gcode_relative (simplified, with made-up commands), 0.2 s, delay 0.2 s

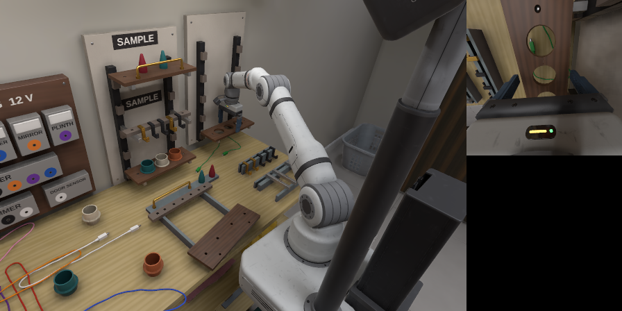R 739 -271 137, 2 0 -100, 100 8 2, 106. Base. Camera -169 586 793, 59 -59 -55, -67 -74 8

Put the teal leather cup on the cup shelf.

G91 G1 X-30.9 Y31.5 Z1.3 A0.0 B0.0 C-1.2 S65.9
